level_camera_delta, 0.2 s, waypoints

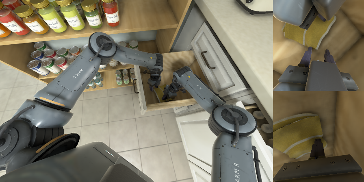R 221 707 208, -25 93 -25, 16 -22 -96, 0. L 143 691 295, 11 97 -22, -78 -6 -62, 45. Base. Head 31 69. Camera 1182, 0 93 36, 100 0 0

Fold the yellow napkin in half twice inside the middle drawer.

R502502496498499500501 L500500500 B500500500
